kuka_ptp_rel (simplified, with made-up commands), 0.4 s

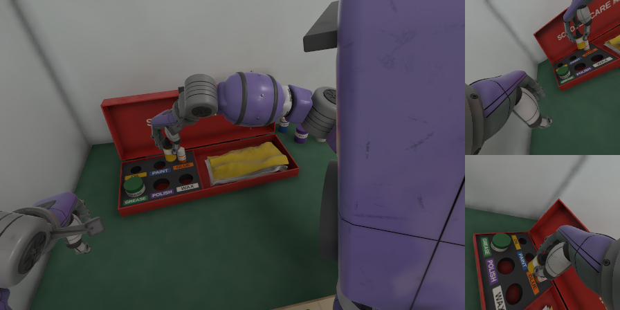R joints 138 17 -84 80 -111 70 -133, 656 40 129, 9 3 -100, 94 34 9, 23, tips 16 27 125, 24 64 125, 7 65 125, -10 43 56. L joints 141 78 -78 121 82 -75 35, 509 284 142, 9 -1 -100, -98 17 -9, 43, tips 14 -17 124, 21 -76 125, 4 -76 125, -13 -77 122. Torso joints 247. Base. Camera 163 197 550, 58 -45 -68, -61 -79 0

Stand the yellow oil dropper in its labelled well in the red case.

R: PTP_REL {A1 -1.41, A2 -12.80, A3 0.22, A4 -21.28, A5 1.83, A6 -4.56, A7 -9.74}
R: GRIP(7.9)
